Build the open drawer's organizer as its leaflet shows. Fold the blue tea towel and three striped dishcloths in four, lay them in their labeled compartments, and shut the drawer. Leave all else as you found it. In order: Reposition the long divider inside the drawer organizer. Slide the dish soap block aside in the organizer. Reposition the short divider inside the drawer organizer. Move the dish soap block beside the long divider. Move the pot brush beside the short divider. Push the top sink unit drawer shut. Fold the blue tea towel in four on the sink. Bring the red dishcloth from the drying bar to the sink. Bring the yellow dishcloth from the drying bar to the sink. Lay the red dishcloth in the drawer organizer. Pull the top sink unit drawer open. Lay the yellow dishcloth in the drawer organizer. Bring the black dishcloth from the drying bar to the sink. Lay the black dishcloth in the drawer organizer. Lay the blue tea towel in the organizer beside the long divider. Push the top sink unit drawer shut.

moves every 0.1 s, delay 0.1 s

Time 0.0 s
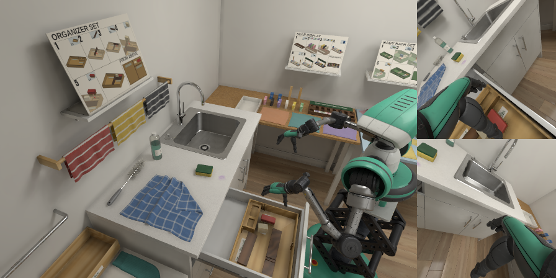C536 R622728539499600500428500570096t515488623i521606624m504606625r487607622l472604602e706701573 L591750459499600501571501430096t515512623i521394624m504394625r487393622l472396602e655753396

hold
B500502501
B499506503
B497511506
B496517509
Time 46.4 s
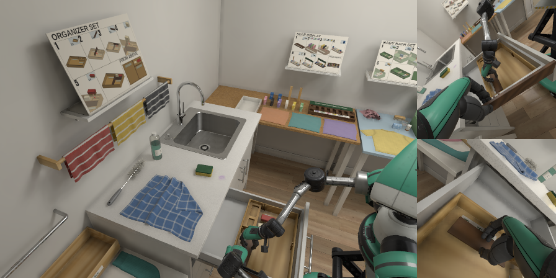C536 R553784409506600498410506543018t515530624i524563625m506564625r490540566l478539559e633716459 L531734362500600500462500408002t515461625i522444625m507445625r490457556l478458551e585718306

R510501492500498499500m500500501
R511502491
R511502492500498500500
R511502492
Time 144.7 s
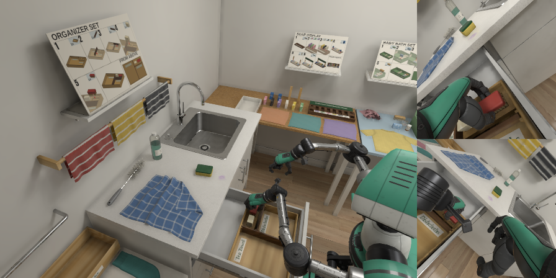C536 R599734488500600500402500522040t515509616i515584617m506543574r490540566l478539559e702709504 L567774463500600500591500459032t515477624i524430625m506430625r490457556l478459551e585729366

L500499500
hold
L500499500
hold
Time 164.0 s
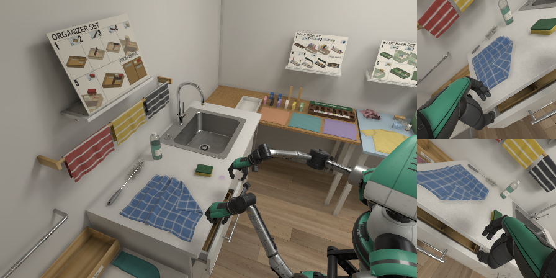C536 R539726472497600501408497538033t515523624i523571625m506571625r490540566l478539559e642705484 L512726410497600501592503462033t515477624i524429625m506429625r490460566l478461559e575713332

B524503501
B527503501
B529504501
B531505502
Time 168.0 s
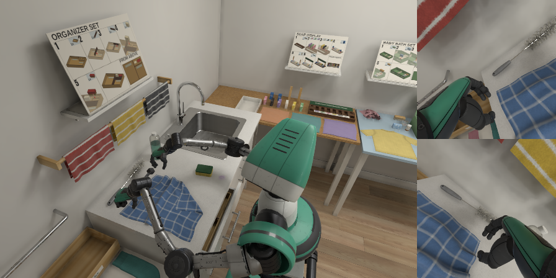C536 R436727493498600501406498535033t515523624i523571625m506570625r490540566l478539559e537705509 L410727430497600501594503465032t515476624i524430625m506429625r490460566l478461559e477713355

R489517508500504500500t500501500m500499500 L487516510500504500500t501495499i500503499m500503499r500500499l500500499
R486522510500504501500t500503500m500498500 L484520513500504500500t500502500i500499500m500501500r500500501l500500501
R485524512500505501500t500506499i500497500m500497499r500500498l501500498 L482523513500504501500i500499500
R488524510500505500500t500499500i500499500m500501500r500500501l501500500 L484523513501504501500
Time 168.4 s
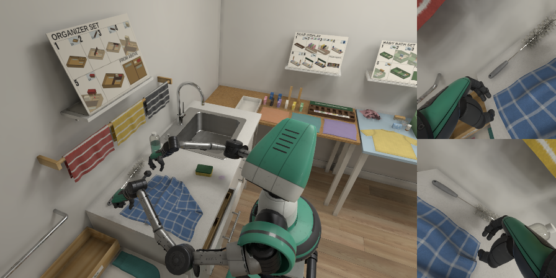C536 R431735497498600501408497540028t515526624i523570625m506568625r490540566l478539559e536706507 L405735435498600501592502460027t515474624i524431625m506431625r490460566l479461559e477714359

R492523507501504500500r500500501 L487522510501504501500
R497520503m500502501 L491520506
R502517501 L496518503500502500500
R504514499500500501500 L500516502500501500500
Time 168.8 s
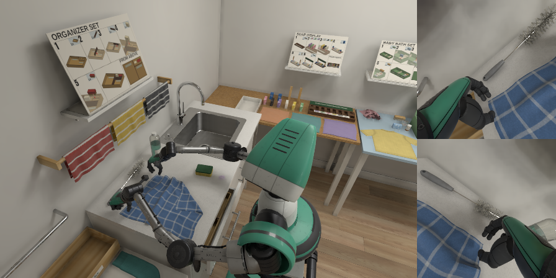C536 R428745500498600502410498544030t515525624i523569625m506570625r490540566l479539559e534709504 L400744439498600501590503456030t515476624i524431625m506431625r490460566l479461560e478715365

R505513498 L502513501
R504509498 L501509500
R502505499 L501505499
R501502500 L501502499
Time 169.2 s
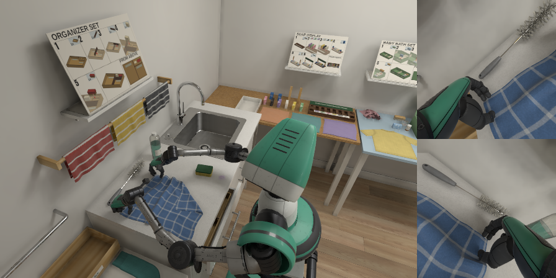C536 R430750499497600501410497544030t515524624i523569625m506570625r490540566l479539559e536712506 L400749439498600501589503455030t515476624i524431625m506431625r490460566l479461560e479717365

hold
hold
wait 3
R500498500
hold
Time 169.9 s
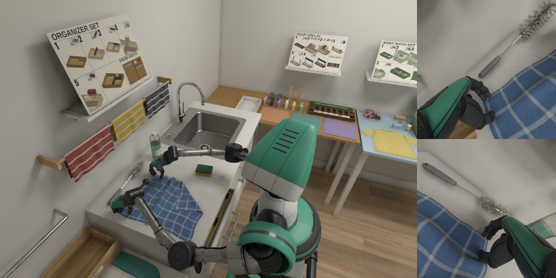C536 R430750499497600501410497544030t515524624i523569625m506570625r490540566l479539559e536712506 L400749439498600501589503455030t515476624i524431625m506431625r490460566l479461560e479718365

hold
L500500500
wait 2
R500501500 L501501500
R500502500 L501502500
R500503500 L500503500
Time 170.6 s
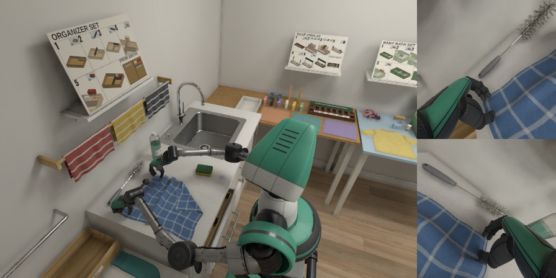C536 R430750499497600501410497544030t515524624i523569625m506570625r490540566l479539559e536712506 L400750439498600501589503455030t515476624i524431625m506431625r490460566l479461560e479718365

R500503500 L500502500i500499500
R500503500 L500503500t500495500i500501500m500502500r500500499l500500499
R500503500 Lt501491499i500504500m500504499r500500497l500500497
R500503500 Lt501491498l501500497
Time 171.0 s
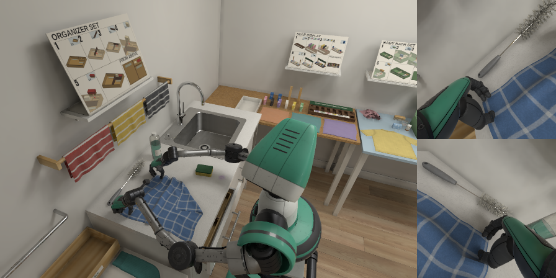C536 R430751499497600501410497544030t515524624i523569625m506570625r490540566l479539559e536713505 L400750439498600501589503455028t515474624i524431625m506432625r490460566l479461559e479718365

R500503500 L500504500t501494499i500503499m500503499r500500497
R500504500 Lt500499500i500502500r500500497l501499498
Lt499502501i500500501r500500497l500500498
Lt499503501i500500501m500500501r500499498l500500498
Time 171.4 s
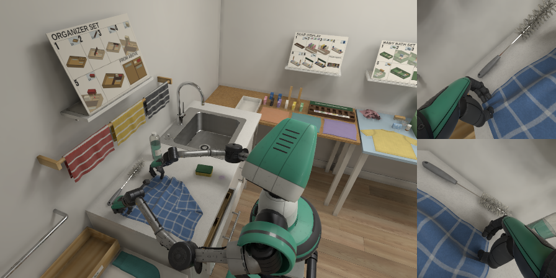C536 R430752499497600501410497544030t515524624i523569625m506570625r490540566l479539559e536713506 L400750439497600502589503455017t516467623i524435624m506435624r490460562l479460556e479718365

Rt500500501 Ll500500499
Lr499499501l500500501
Lt500502501
Rt500499500 Lr500500502
R499504501500500499500 Lr500500502l500500502
R499504501499500498500 Lt500503500m500499500r500500502
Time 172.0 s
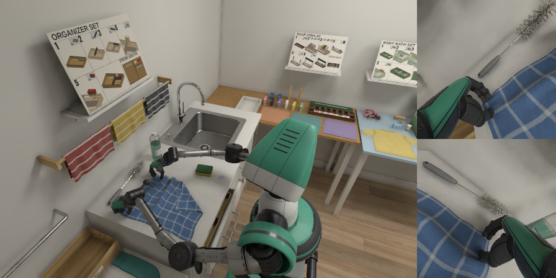C536 R430752499497600501410497544029t515525625i523569625m506570625r490540566l479539559e536713505 L400750439497600502589503456019t515469624i524435625m506435625r490459562l479460556e479718365

R499504501499500498500 Lr500500502l501501503
R499503500500500498500 Lt500504501r500500502l500500502
R500503500 Lr500500502
R500503500500500499500t500501500i500498500m500498500 Lt500501501i500501500m500501500l500500501
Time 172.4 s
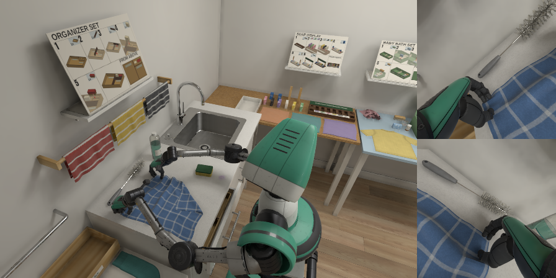C536 R430752499500600500410500544030t515524624i523569625m506569625r490540566l479539559e535712504 L400750439497600502589503455020t515470624i524435625m506435625r490459565l479461559e479718365

Rt500505499m500497499r500500499 Lt500497500i500502500m500502500l501500500
R500504500t501512497i500495499m500494498r500500497l500500498 Lt501490498i499506499m500505499r500500497l501500498
Rt501517496i499493499m500493498 Lt501485496i499508498m500507498
Rt501512497r500500497l501500497 Lt501489497r500500497l501500497
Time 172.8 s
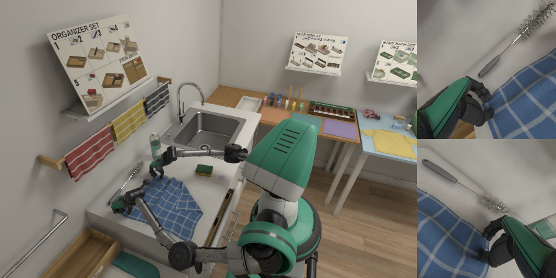C536 R430752499500600500410500544022t515530623i523567625m506566624r490540565l479539559e535712504 L400750439497600502589503455015t515467624i523437625m506437625r490459565l479461559e479718365

Rt500504500i500497500r500500497 Lt500498500i500502500m500502500r500500497
R500504500t500497501i501500500r500500497l501500498 L500503499t499504502i501499501m500499501l500500498
Rt499495502i501501501m500500501r500500497l500500498 L500504499t499505502r500500497l500500498
Rt499495502m500501502l500500498 Lt500504501m500499501r500499498
